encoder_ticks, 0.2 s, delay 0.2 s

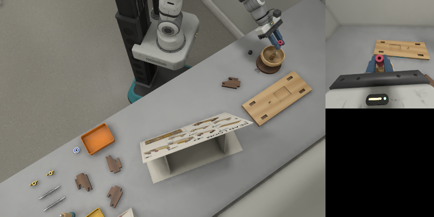R joints -10 3 127 -89 28 -71, 587 -12 1024, 75 -34 -57, -41 -91 1, 20. Torso joints 391. Camera 422 -853 2078, -19 33 -93, 93 36 -6
1935,2080,3491,1039,2362,1245,20,391

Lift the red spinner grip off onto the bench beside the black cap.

1865,2054,3540,1042,2414,1294,0,391
